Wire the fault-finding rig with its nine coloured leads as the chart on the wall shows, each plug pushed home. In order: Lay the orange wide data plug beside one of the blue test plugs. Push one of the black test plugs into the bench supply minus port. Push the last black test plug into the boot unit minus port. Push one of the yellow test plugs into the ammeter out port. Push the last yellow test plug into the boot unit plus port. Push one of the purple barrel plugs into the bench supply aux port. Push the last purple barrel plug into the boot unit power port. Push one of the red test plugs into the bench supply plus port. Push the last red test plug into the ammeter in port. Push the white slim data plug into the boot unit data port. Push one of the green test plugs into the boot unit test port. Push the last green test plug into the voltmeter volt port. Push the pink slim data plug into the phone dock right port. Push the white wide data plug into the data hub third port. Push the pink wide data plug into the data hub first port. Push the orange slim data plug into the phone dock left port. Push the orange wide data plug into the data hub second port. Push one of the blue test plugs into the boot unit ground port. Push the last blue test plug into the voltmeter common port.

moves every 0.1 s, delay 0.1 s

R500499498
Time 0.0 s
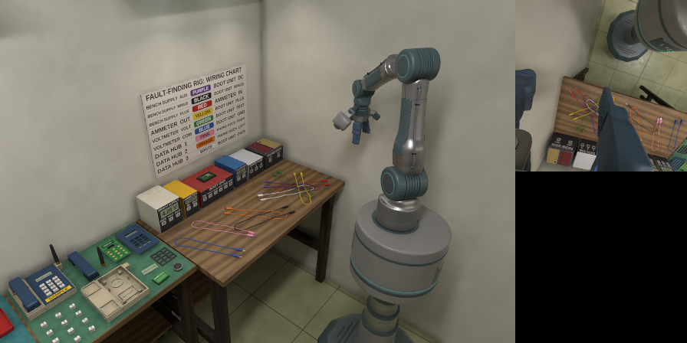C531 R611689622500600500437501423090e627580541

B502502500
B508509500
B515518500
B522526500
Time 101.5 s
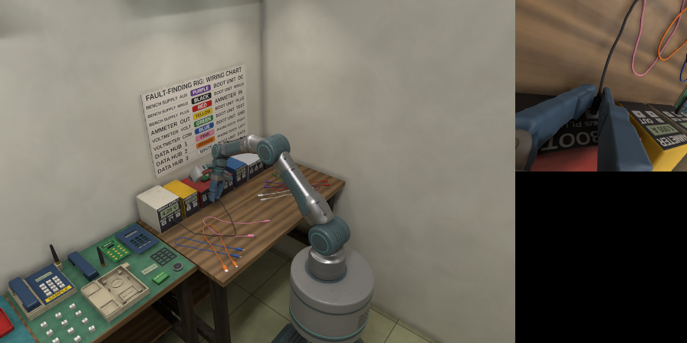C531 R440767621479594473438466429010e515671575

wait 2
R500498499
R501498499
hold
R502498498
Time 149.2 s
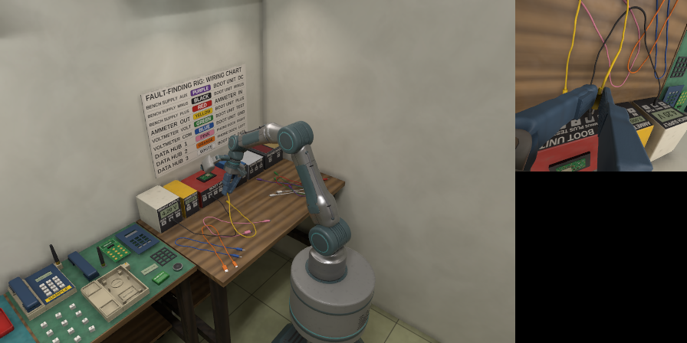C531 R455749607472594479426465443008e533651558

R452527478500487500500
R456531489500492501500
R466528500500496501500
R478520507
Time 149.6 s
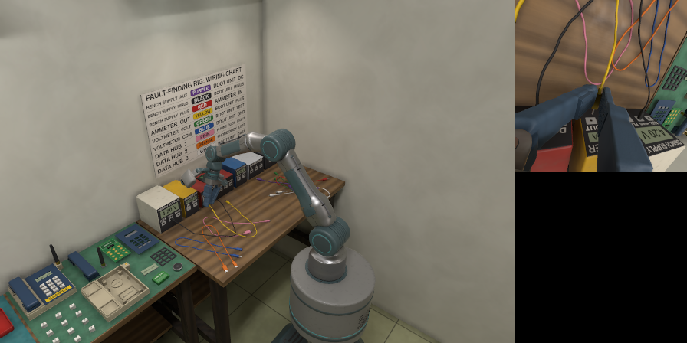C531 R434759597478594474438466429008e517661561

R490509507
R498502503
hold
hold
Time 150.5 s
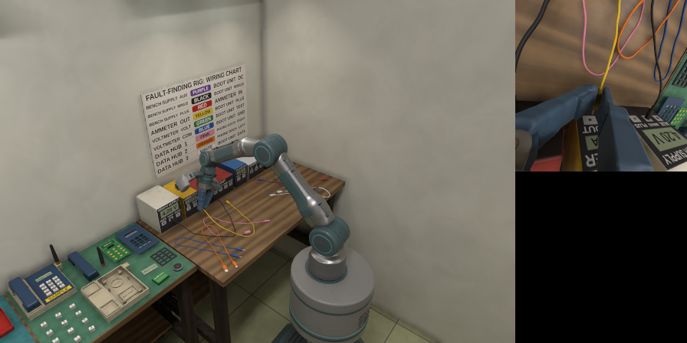C531 R428765600478594474439466429008e511666564

hold
hold
R500499500
R499499501
R497499502
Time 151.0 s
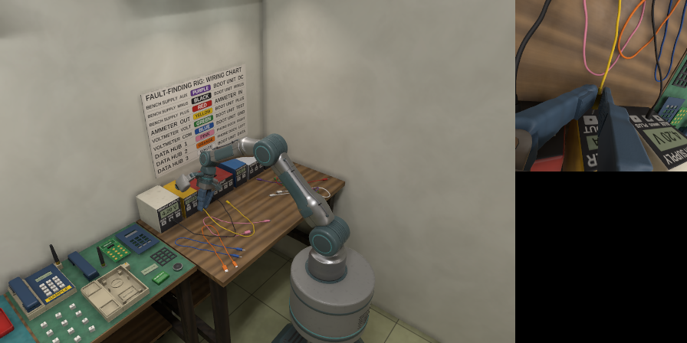C531 R428765600478594474439466429008e511666564

R496498503
R496498503
R497499503
R497499503
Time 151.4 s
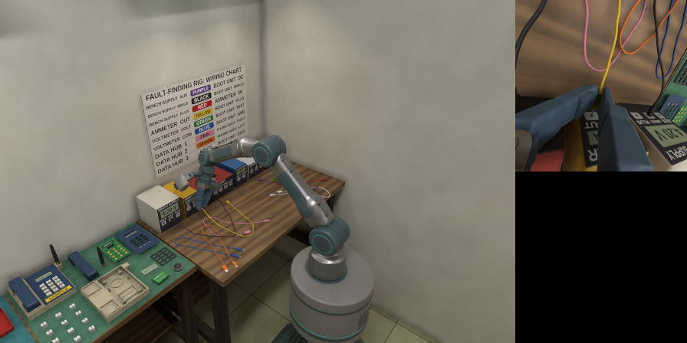C531 R426765601478594474439466429008e510668565

R497499503
R497499503
R495499504
R495499504
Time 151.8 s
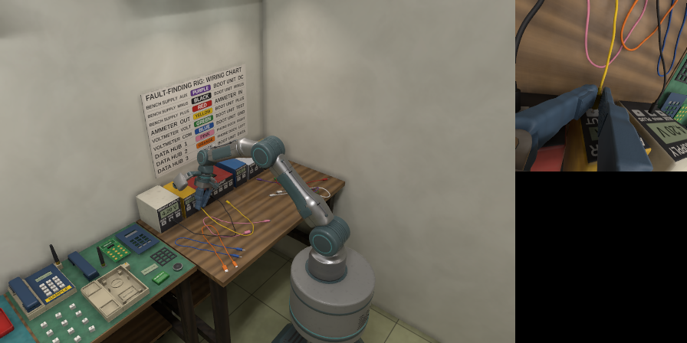C531 R424765603478594474439466429008e509670566

R495499504
R494499505
R494499506
R494499505
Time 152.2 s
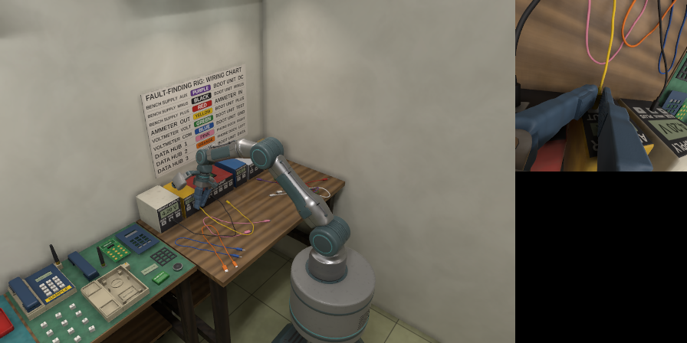C531 R423765604478594474439466429008e507672567

hold
R497500503
hold
hold
R500500500
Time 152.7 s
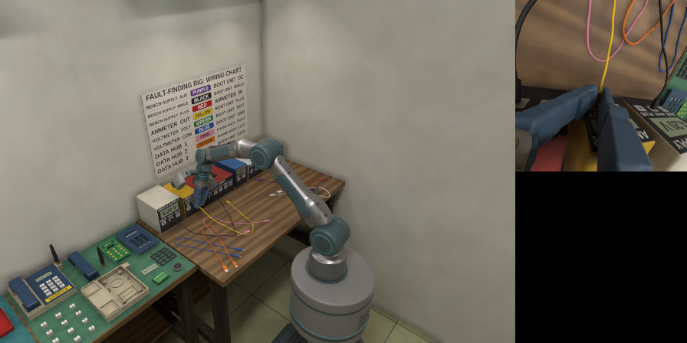C531 R423764604478594474439466429007e507672568

R503499498500500500500
hold
hold
R502499499500500500511
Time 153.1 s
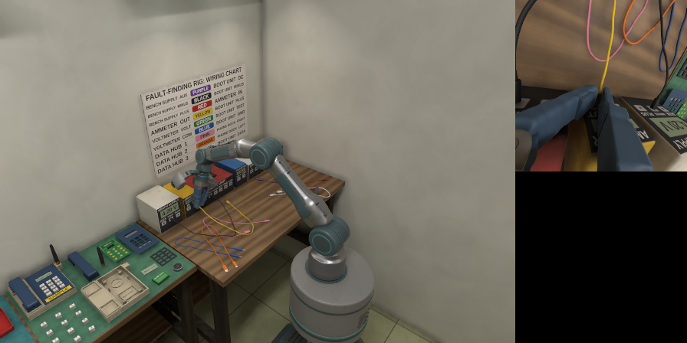C531 R423764604478594474439466429007e508671567

R500499500
R499498500
R499498499
hold
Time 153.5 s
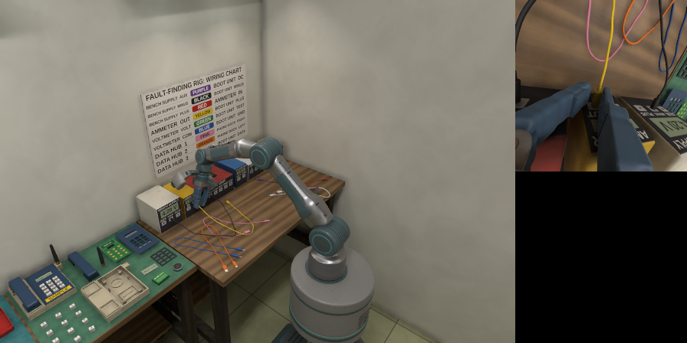C531 R422764604478594474439466429018e507672567

hold
hold
R502485498500500500514
R506471498
R519462505500502500500
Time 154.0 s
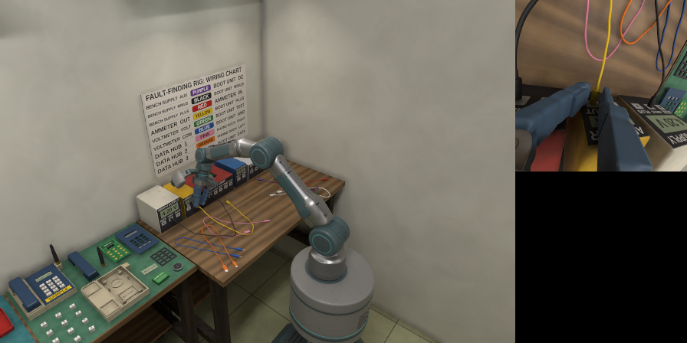C531 R423759604478594474439466429032e509669566

R532464515499505500500
R542473525499508501500
R547487530499509502500
R548503531498510502500
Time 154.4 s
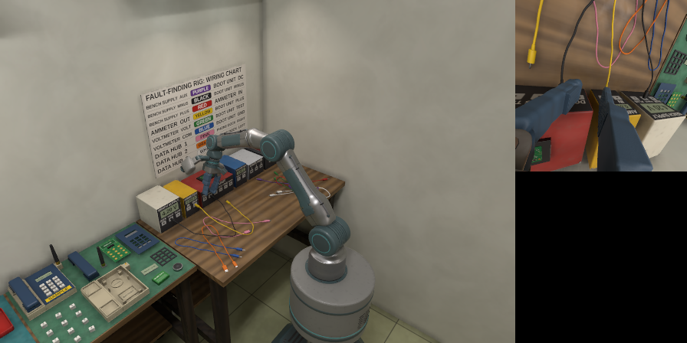C531 R439748613473593475432464436032e522660566

R546517529498509501500
R540531525499508501500
R531538519500507501500
R520535511
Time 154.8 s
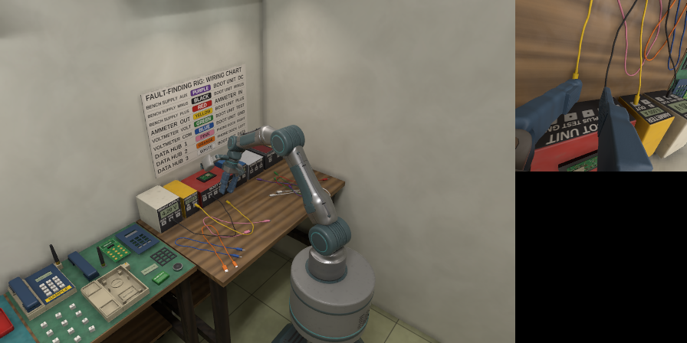C531 R455758623468592476427460445032e528659570

R509526505
R503514501
R501504499
hold
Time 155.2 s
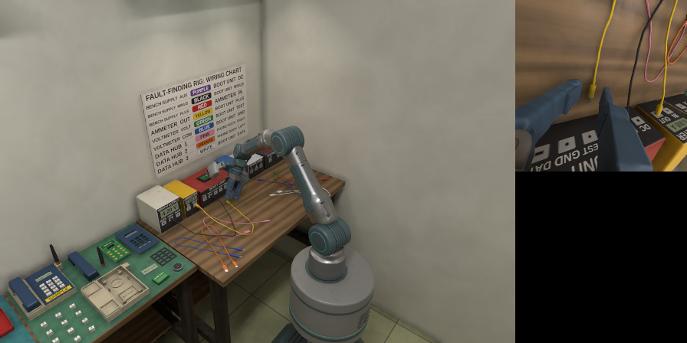C531 R458768626468592477425460446032e529662574

hold
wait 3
R500499498
hold
hold
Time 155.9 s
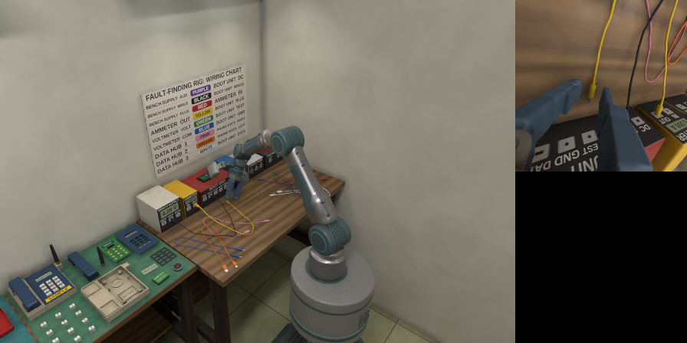C531 R458767626468592477425461446032e528662574

hold
R501504499500497500480
R501510498500494500500
R500513498500494500500
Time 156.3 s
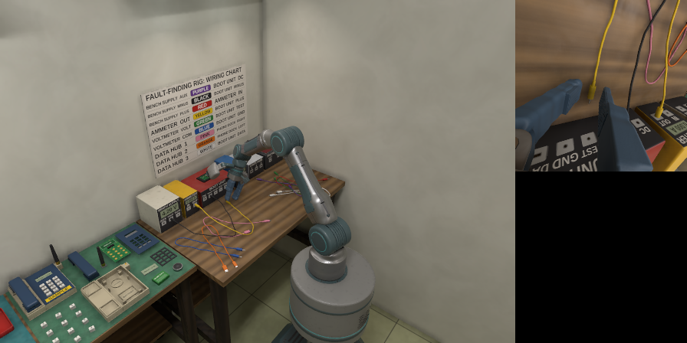C531 R458770625469592476428461443018e528663575

R500511498500496500500
R501509499
R501507499
R500507499
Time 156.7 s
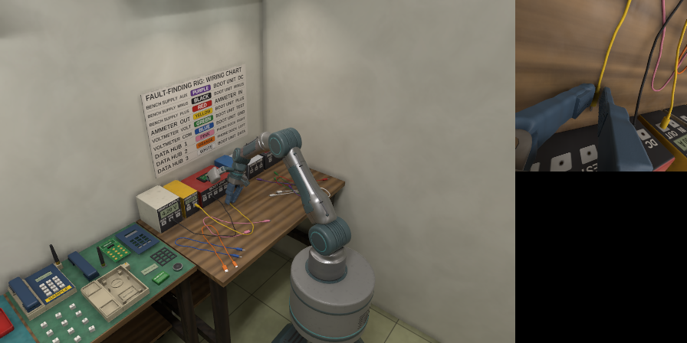C531 R458774625470592475430461441012e526665577

R500507499
hold
R500504499500500500503
R500504499500500500503
R499504499500500500503
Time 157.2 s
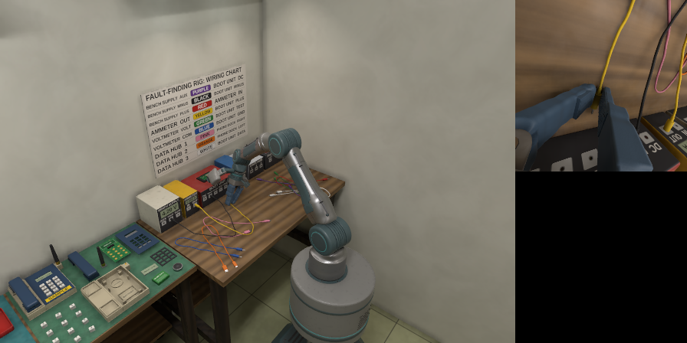C531 R459775625470592475430461440011e526666577

R500504499499500500503
R500504499499500501497
hold
hold
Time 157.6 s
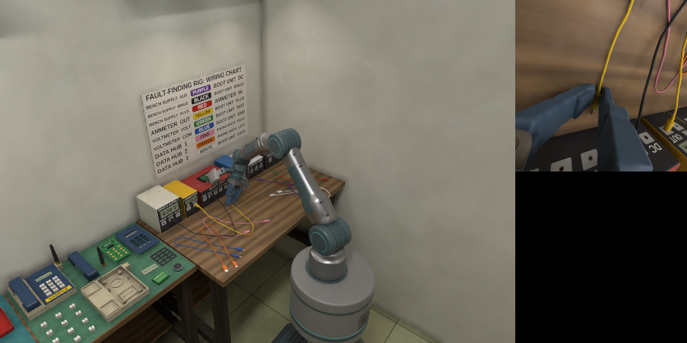C531 R458775625470592475430461440012e526666577

hold
hold
hold
R508496490
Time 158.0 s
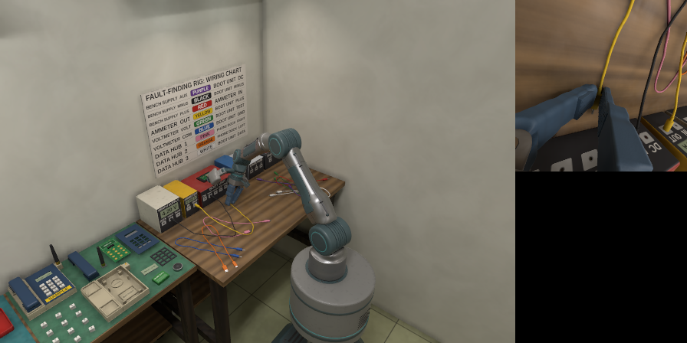C531 R458775625470592475430460441009e526666578

R514487481501499499500
R511469480502496498500
R500458487502492498500
R483468502502490497500
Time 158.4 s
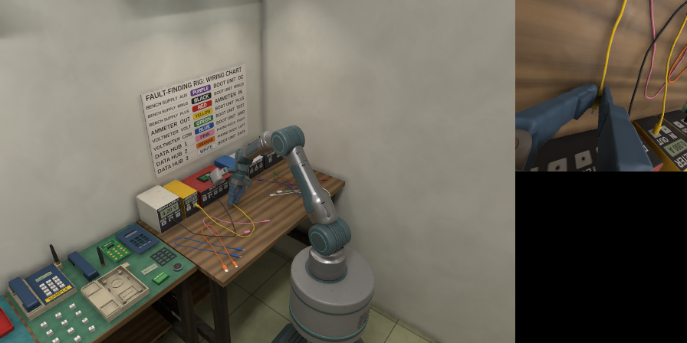C531 R462767619472593475432462437009e530658570

R470486514502490497500
R470503518501493498500
R479509514
R491506507
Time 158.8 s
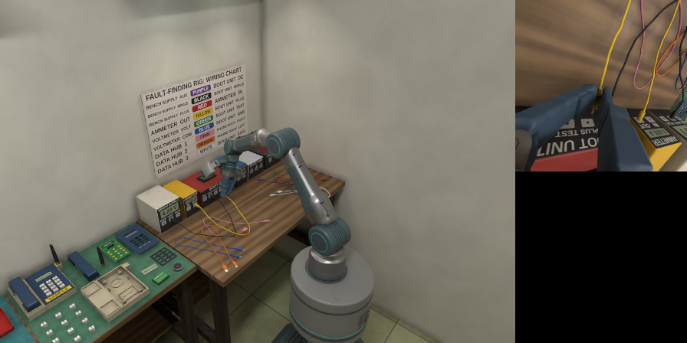C531 R452763624478594474438466429009e523665574

R498501502
hold
R500499499
hold
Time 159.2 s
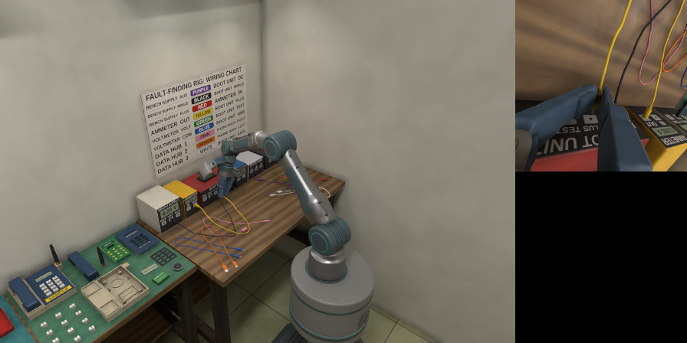C531 R450765626478594474438466429009e521667576

R498499500
R497499502500499501497
R496499503
R497499503
R496499502
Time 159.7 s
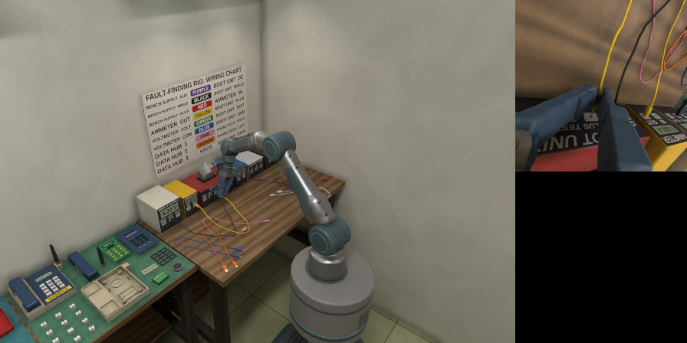C531 R449765627477594474439465428008e521669577

R496498502
R496498503
R495499504
R495499503
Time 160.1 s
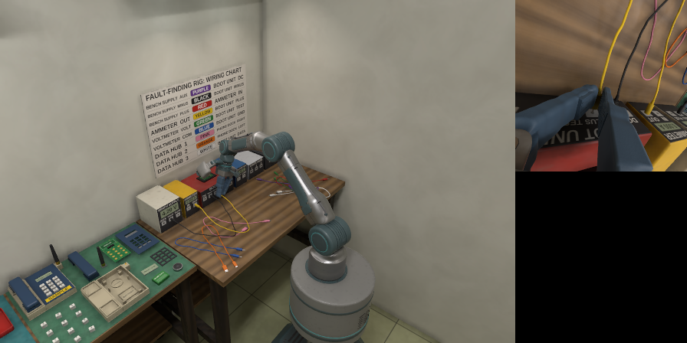C531 R447764628477594474439465428007e519670578

R496499503
R494499504501500500500
R493499505
R493499504
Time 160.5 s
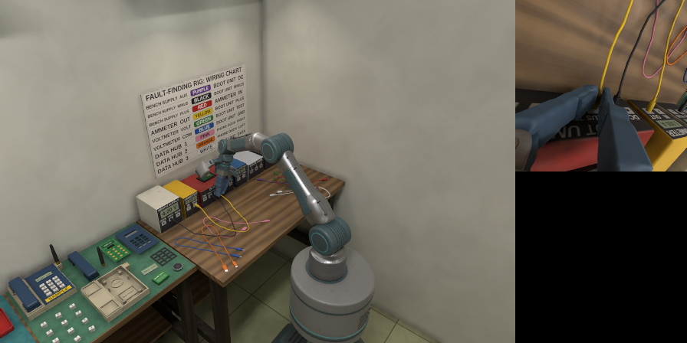C531 R446764629478594474439466428007e518672579

hold
R500499499
hold
R500499499500500500500
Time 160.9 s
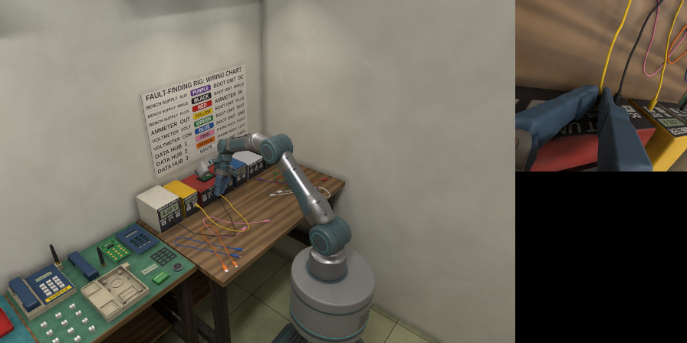C531 R445764630478594474439466428007e518673579

R500499499
hold
hold
R499499500501500501500
R497499501
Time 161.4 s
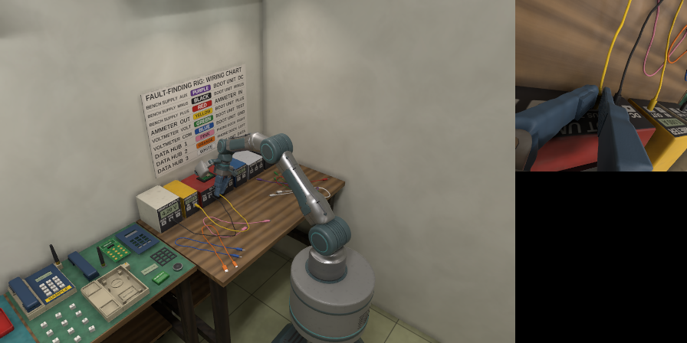C531 R445764630478594474439466429007e518672579

hold
hold
R499499500
R501499498
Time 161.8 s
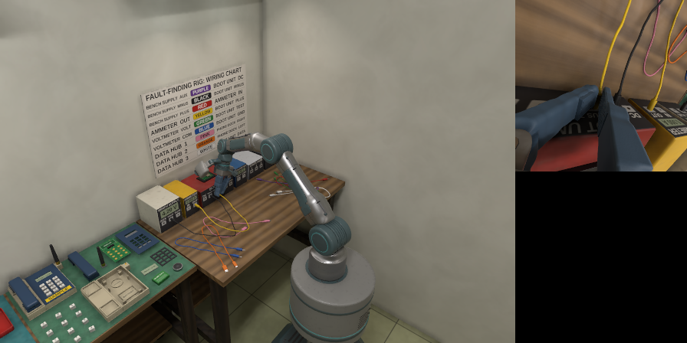C531 R445764630478594474439466429007e518673579

hold
hold
R501499498500500500511
R500499498
hold
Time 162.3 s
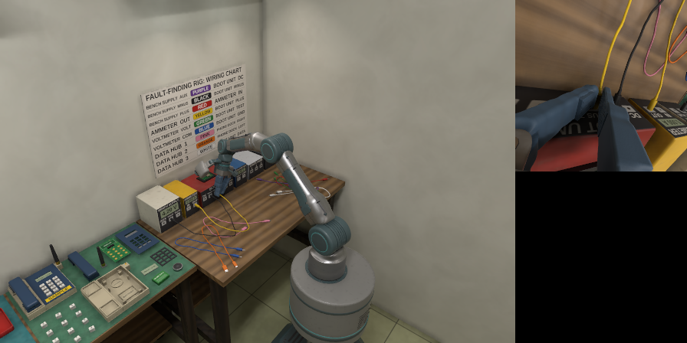C531 R445765630477594475439466428007e518672579

R499498497
hold
hold
hold
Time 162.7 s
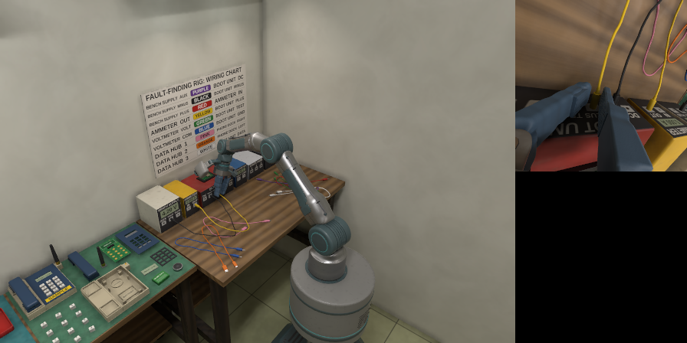C531 R445764629477594475439466428018e518672578

R500499499
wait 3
R504484498500500500514
R509469497
R525461502500502501500
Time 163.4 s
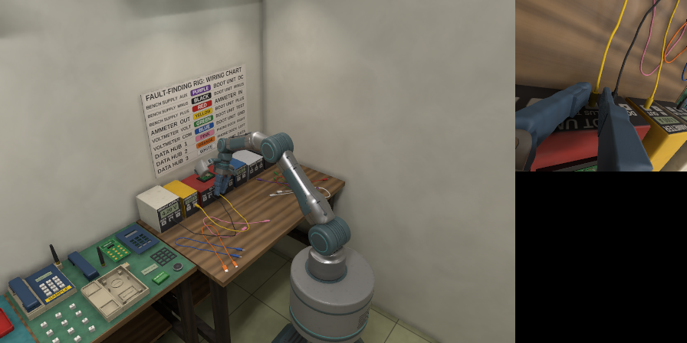C531 R446760629477594475439466428018e519671578

R542465509500504501500
R555474516500506500500
R560484518499508500500
R561493520499509500500
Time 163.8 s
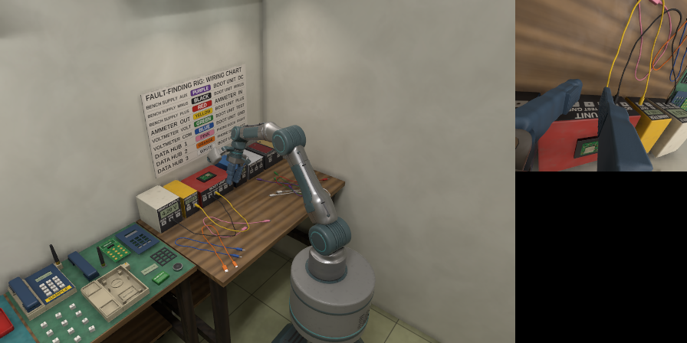C531 R464748634475594476435465433032e530661574

R562497520499510500500
R563499520499511500500
R563499520499511500500
R563499520499511499500
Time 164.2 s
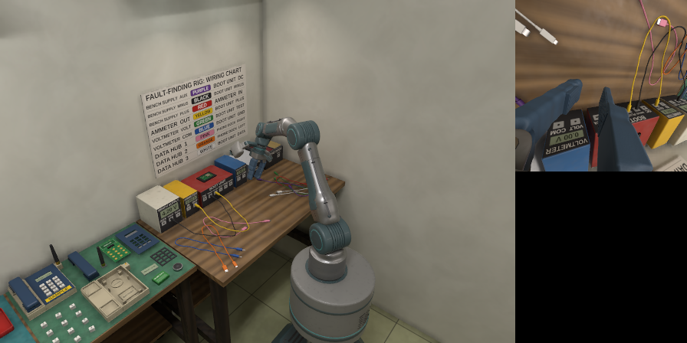C531 R491747643469593479426463444032e544656574

R562500519500510499500
R562502519500510500500
R562505520500509500500
R560513519500507499500
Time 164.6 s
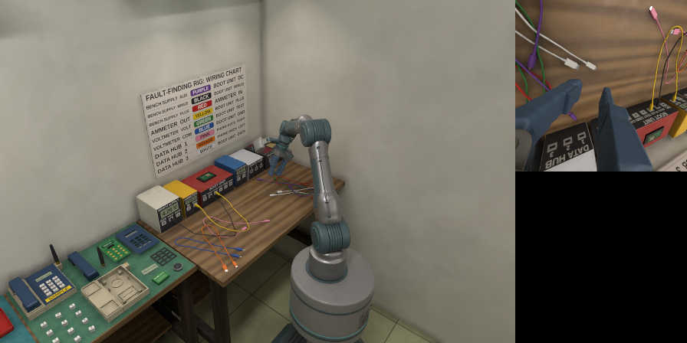C531 R517748651466592483418462457032e556654576

R554520517500504499500
R539524511500502499500
R523523506
R509514502
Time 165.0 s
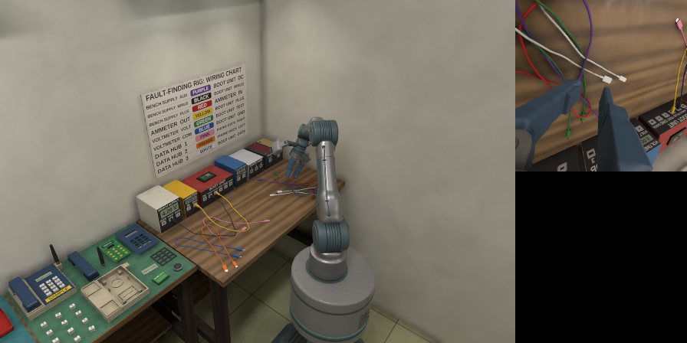C531 R538758658465592484416461462032e565658583

hold
hold
hold
R490492504
